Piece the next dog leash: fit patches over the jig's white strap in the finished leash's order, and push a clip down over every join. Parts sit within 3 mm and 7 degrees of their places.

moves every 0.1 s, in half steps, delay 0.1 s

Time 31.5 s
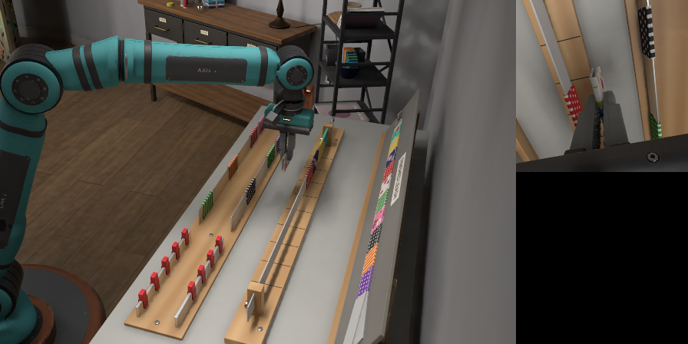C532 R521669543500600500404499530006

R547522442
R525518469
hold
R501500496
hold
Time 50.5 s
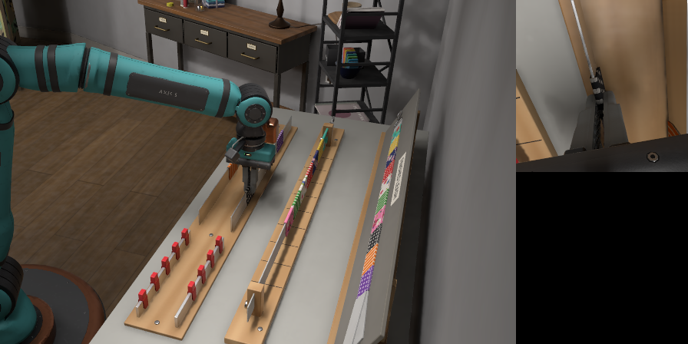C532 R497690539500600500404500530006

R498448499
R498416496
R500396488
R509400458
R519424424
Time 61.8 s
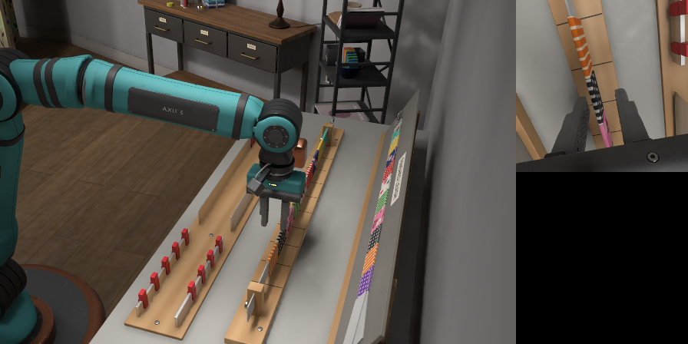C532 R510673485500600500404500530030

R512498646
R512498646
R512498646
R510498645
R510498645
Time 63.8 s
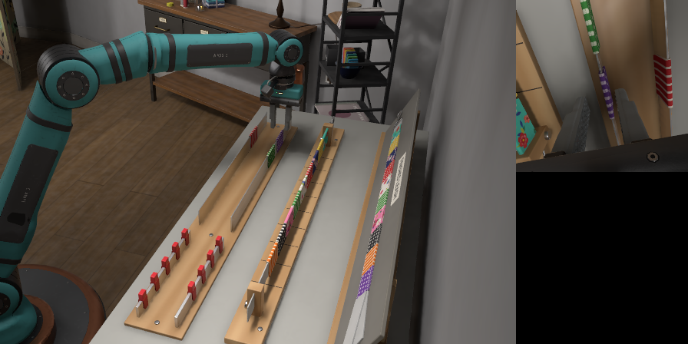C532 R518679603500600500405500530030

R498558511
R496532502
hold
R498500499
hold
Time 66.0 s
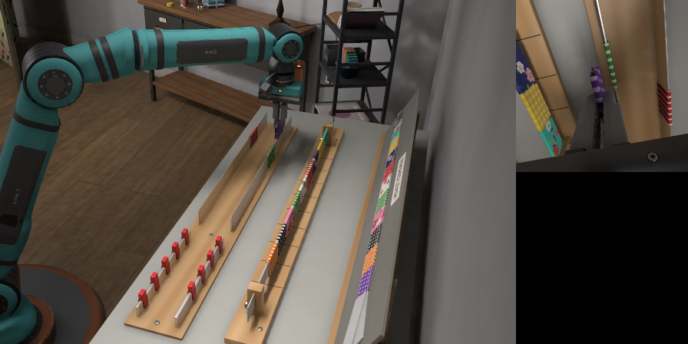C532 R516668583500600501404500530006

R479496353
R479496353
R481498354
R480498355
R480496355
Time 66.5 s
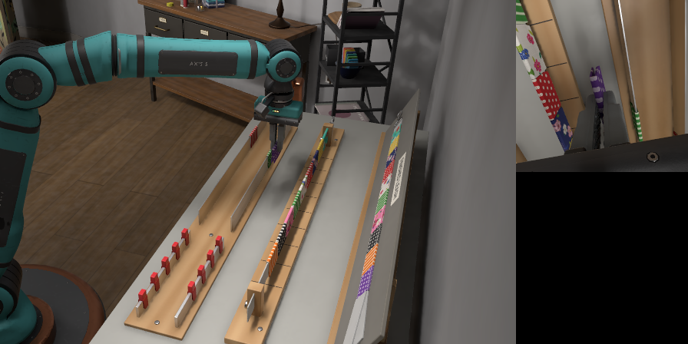C532 R513668552500600501404500530006

R480496355
R481496354
R479498353
R479498353
R479498353
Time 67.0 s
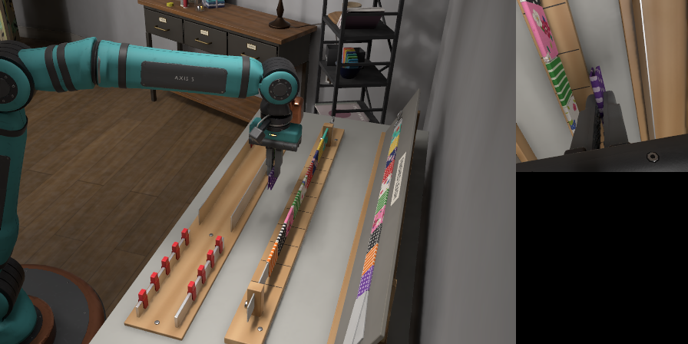C532 R510668522500600501404500530006

R481496354
R481496354
R481496354
R481496354
R481496354
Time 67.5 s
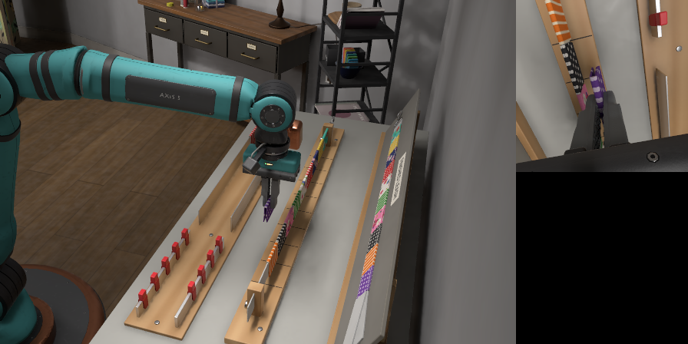C532 R508668491500600501404500530006

R481498354
R480500355
R481504361
R483514386
R488522416
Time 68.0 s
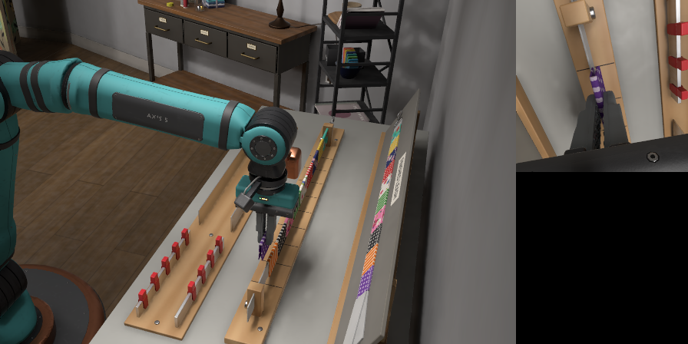C532 R505669461500600501404500530006

R493520452
hold
hold
hold
R497506501
R496518502
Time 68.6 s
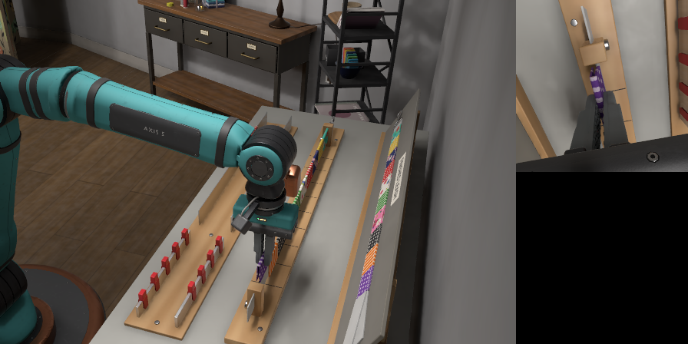C532 R504672453500600500404500530006

R496538502
R497550501
R497554501
R497550501
R497532501
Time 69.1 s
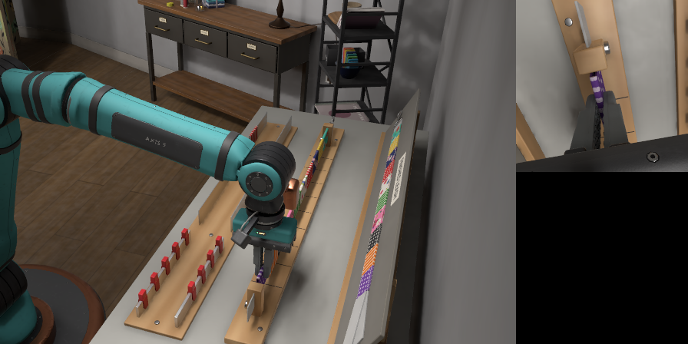C532 R504681453500600500405500530006

R497516501
hold
hold
R498502499500500500524
hold
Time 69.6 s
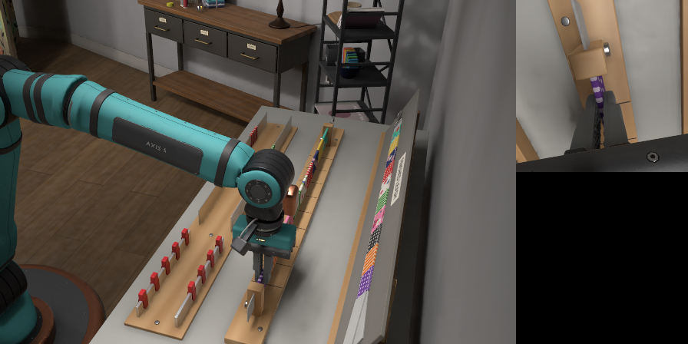C532 R504684453500600500405500530006

hold
hold
R496492499
R497472501
R491448499
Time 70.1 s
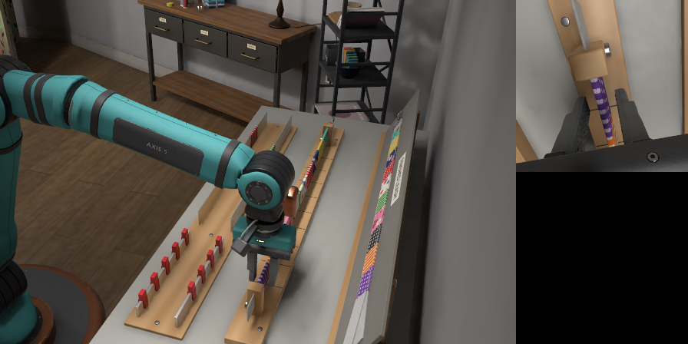C532 R504684453500600500405500530030

R462434496
R426436492
R391454488
R374472484
R367488485
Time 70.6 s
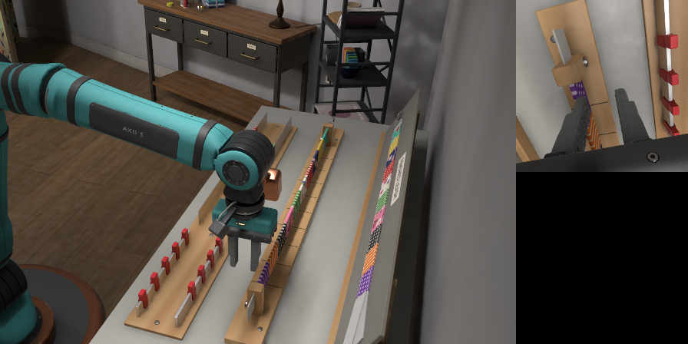C532 R493673451500600500404500530030

R364494485
R362498484
R362500484
R364506485
R370516487
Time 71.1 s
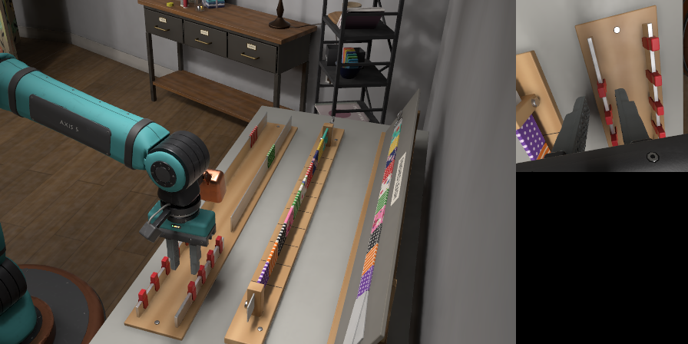C532 R465673447501600500404501530030

R392544489
R423568493
R457578496
R481566500
R492540502
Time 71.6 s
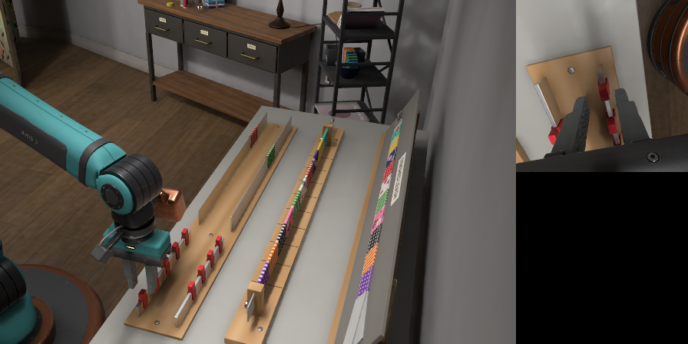C532 R447684445500600500404500530030

hold
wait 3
R500498500
hold
R502500501
hold
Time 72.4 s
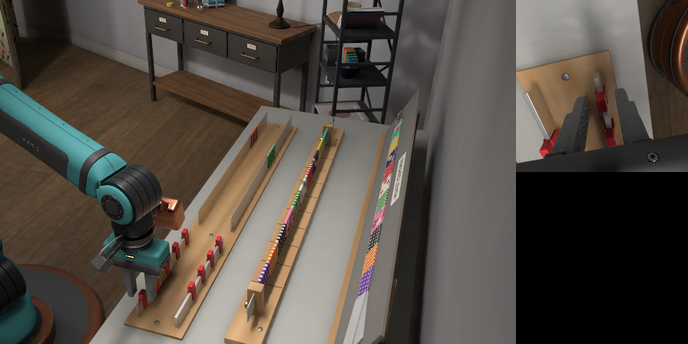C532 R447688445500600500405500530030

R500498500
hold
hold
R499498502500500500477
hold
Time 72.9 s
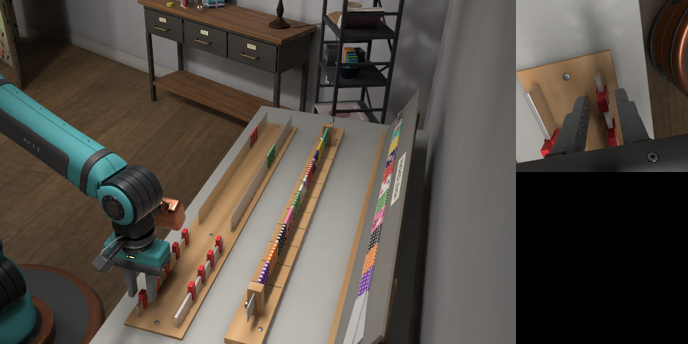C532 R447688445500600500405500530030

hold
hold
R499484502
R500458500
R502424501
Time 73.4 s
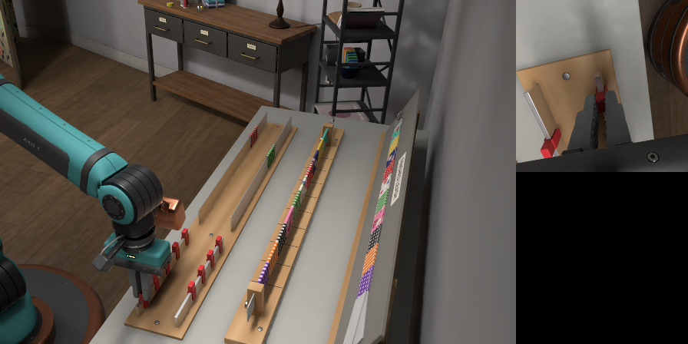C532 R447687445500600500405500530009

R508394503
R531388508
R566402517
R601434525
R623464531
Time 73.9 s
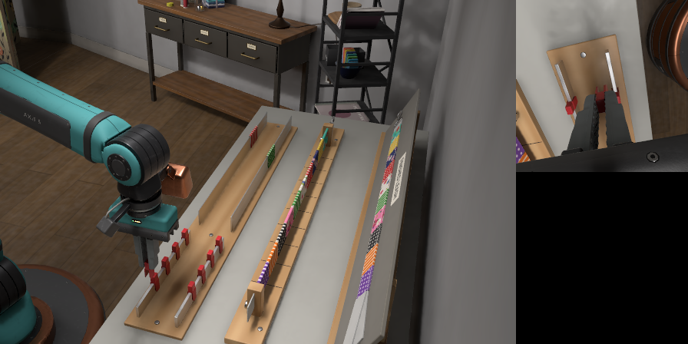C532 R453668446500600500404500530009

R634486533
R637496535
R637500535
R637500535
R636502534
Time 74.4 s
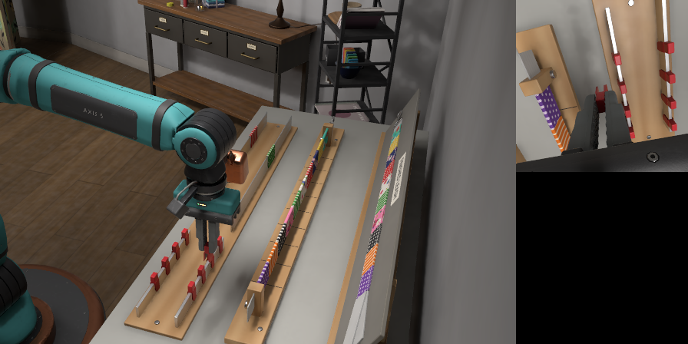C532 R481665454499600500405499530009

R634506533
R615516530
R586530523
R549532513
hold
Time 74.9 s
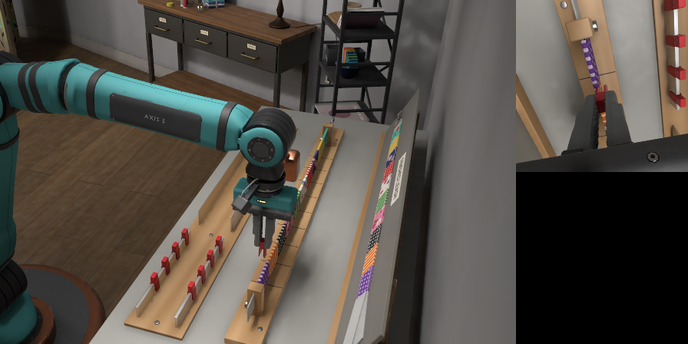C532 R505669460499600500405499530009

R506508502
hold
hold
R497504498
R496512499
R496526499
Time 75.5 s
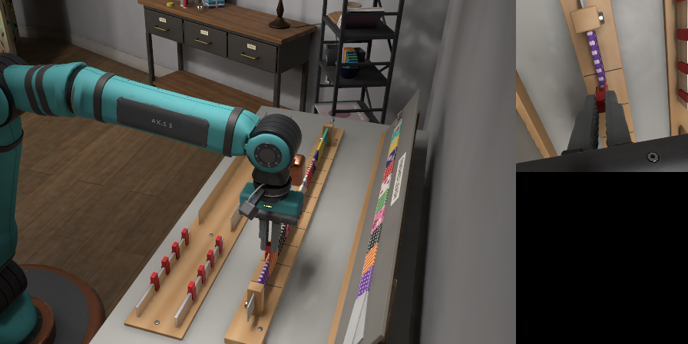C532 R507671461500600500404500530009

R496536499
R498536499
R498530499
hold
hold
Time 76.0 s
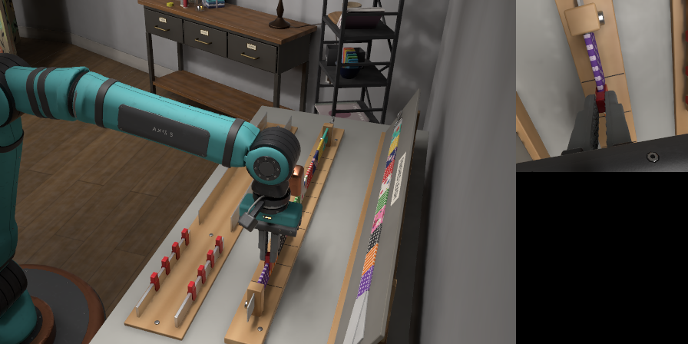C532 R507678461500600500405500530009

R497506501
hold
hold
R497506501500500500521
hold
hold
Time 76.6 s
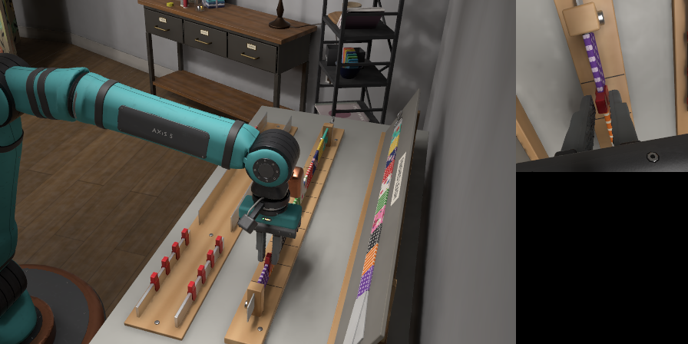C532 R507679461500600500405500530027

hold
R496480499
R497458498
R478440497
R440436497
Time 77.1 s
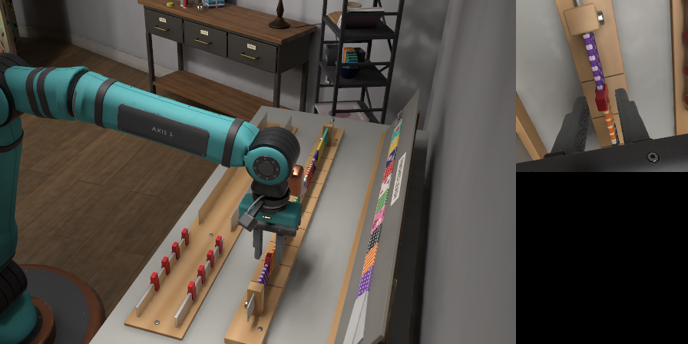C532 R507676461500600500404500530030

R401448495
R375466494
R365484495
R360494495
R360498495
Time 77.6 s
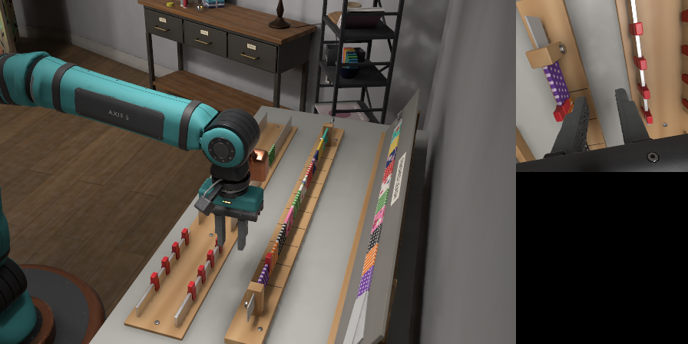C532 R486668459500600500405500530030

R358498493
R363510494
R368528493
R391556495
R423584497
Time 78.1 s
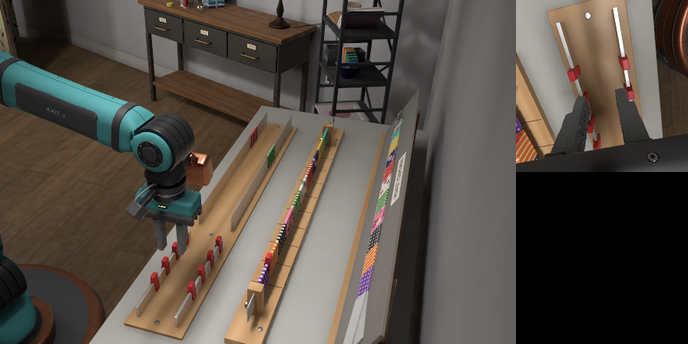C532 R458671457501600500404501530030

R458594499
R483586501
R493558500
R497530501
hold
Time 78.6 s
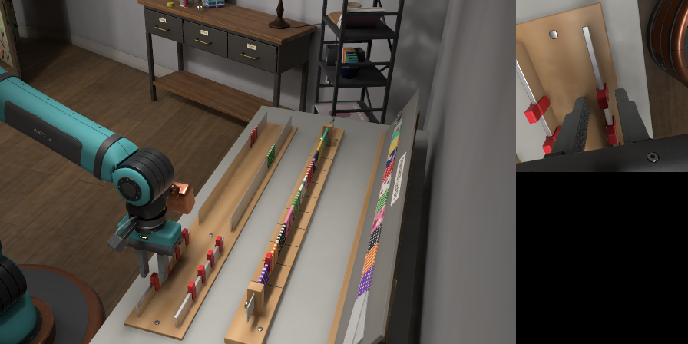C532 R451687457500600500404500530030

hold
hold
R499498502500500500477
hold
hold
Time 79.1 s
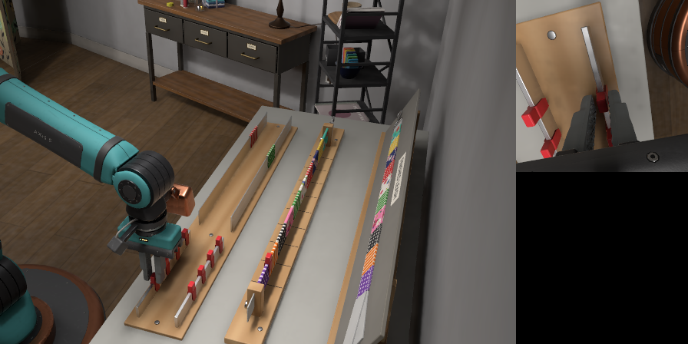C532 R451688457500600500405500530009

hold
R497492501
R497470501500500500497
R500440500
R506404502
R519384508
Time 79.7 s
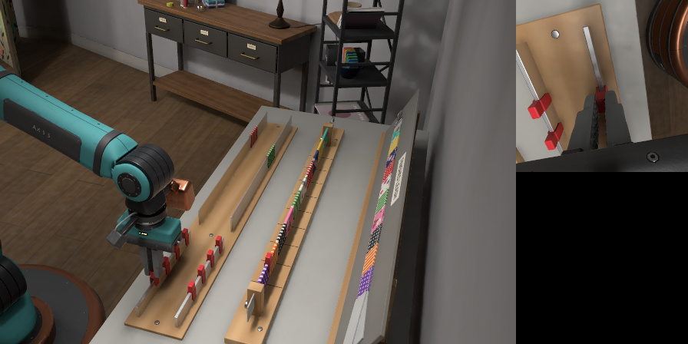C532 R451683457500600500404500530009

R551392517
R587418528
R617454536
R633480542
R637492542
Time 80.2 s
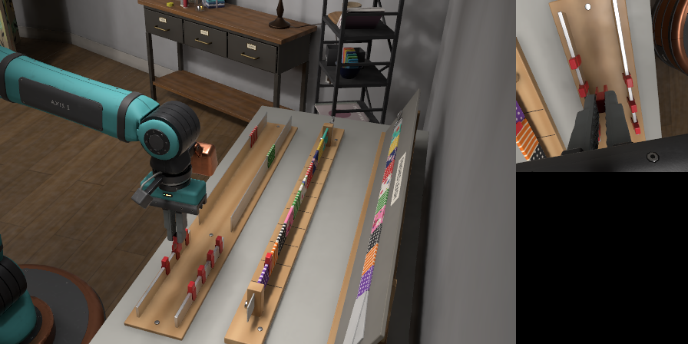C532 R465665461500600500405500530009

R639498543
R639498543
R637500542
R635504543
R628510541
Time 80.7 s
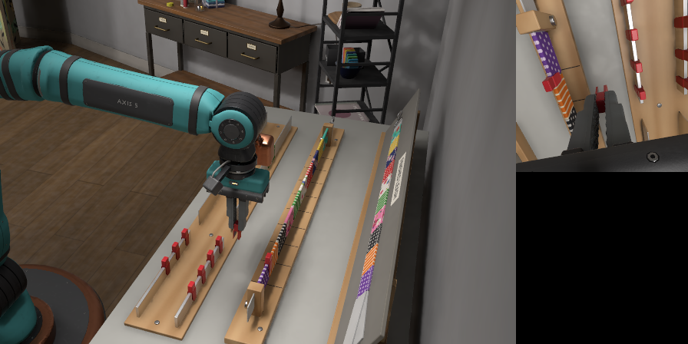C532 R494665471499600500405499530009

R602524533
R571532523
R536528511
hold
hold
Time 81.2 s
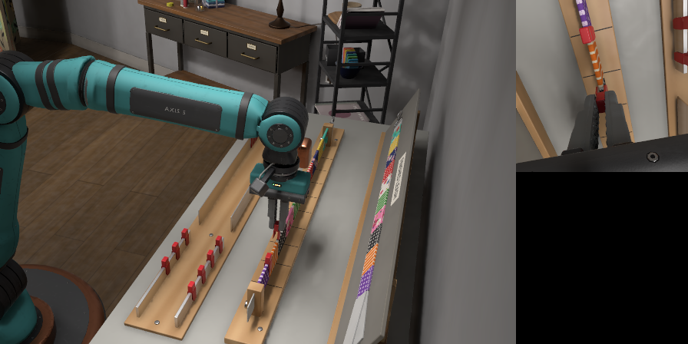C532 R512670477499600500405499530009

R498498499501500498500
hold
hold
R496504499
R496512499
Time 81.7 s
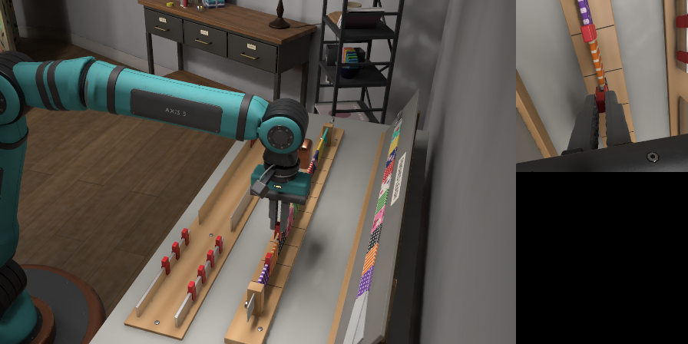C532 R512670477500600500405500530009

R496526499
R496534499
R497536501
R498530499
R498518499
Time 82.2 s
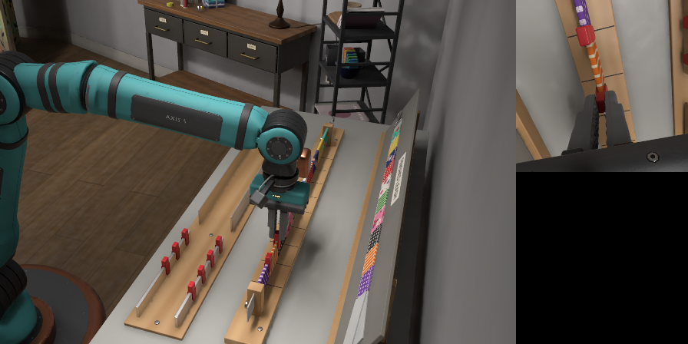C532 R512677477500600500405500530009

hold
hold
hold
R497504501500500500521
hold
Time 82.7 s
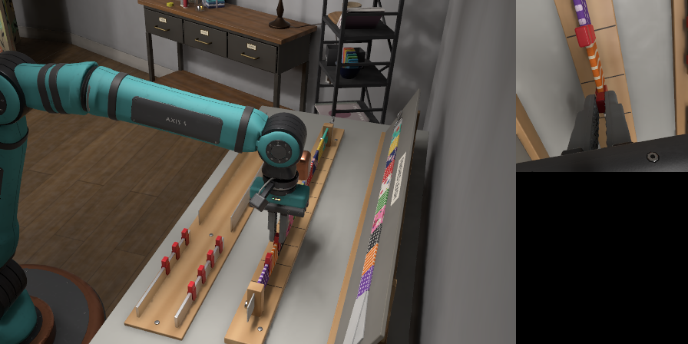C532 R512678477500600500405500530011

hold
R496496499
R496482499
R497458498
R476440496
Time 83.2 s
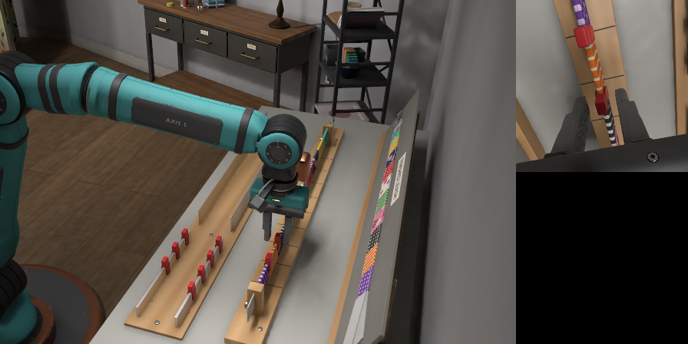C532 R512678477500600500405500530030

R438436493
R398450488
R370468487
R360484485
R358494483
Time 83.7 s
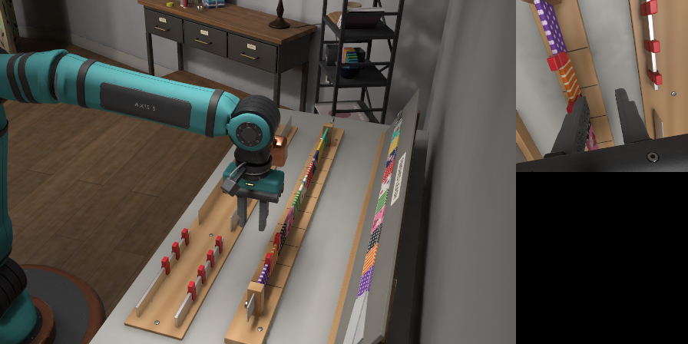C532 R496668475501600500404500530030

R358496483
R360500485
R362510484
R367526485
R387554486
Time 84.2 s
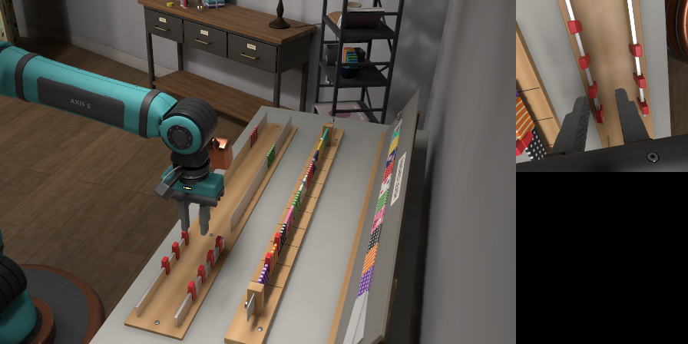C532 R467669470501600500404501530030

R419584492
R454596497
R481586500
R493558500
R497530501
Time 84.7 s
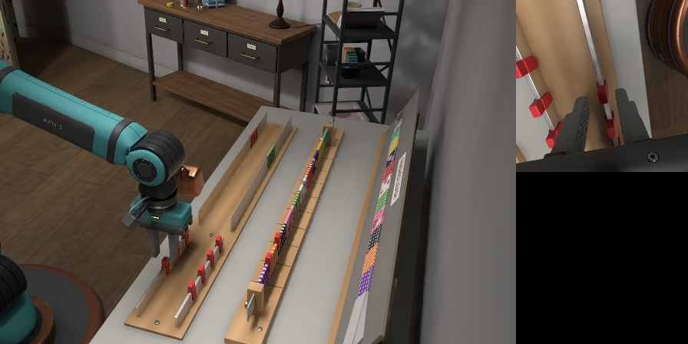C532 R454685469500600500404500530030

R497510501
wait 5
R497496501
hold
hold
R497498501500500500477
hold
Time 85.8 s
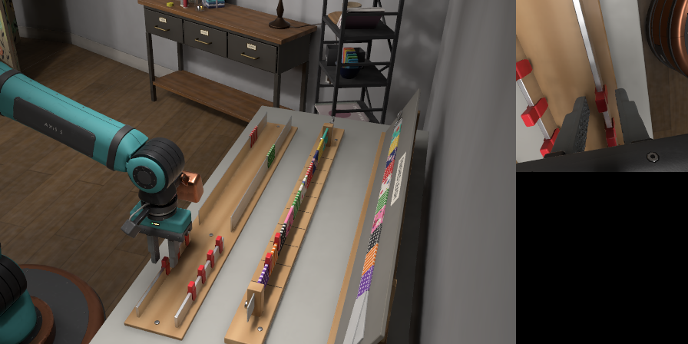C532 R454688469500600500405500530030

hold
hold
R497486501
R497462501500500500497
R499430502
R503400502
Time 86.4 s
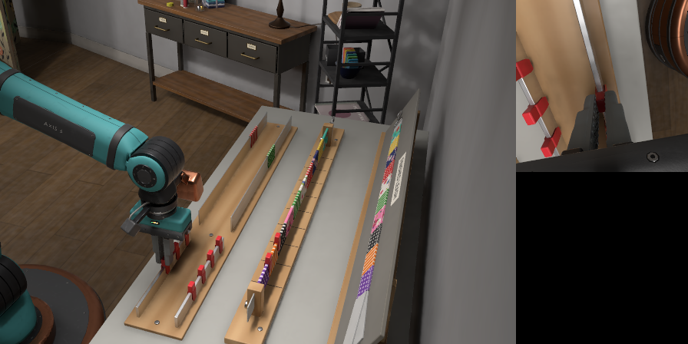C532 R454686468500600500405500530009

R523390508
R552400520
R585428531
R608458540
R620482543
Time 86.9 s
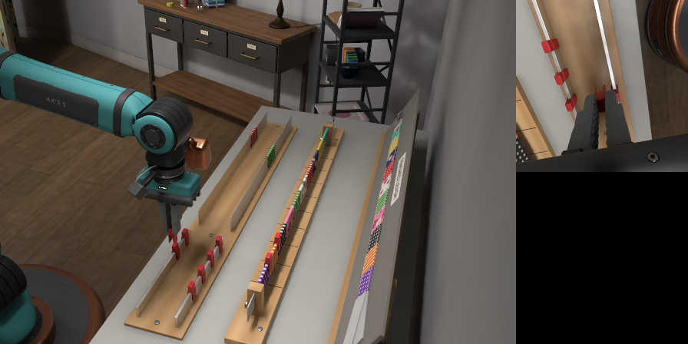C532 R461667471500600500405500530009

R624494545
R624498548
R622498547
R622498547
R624498545
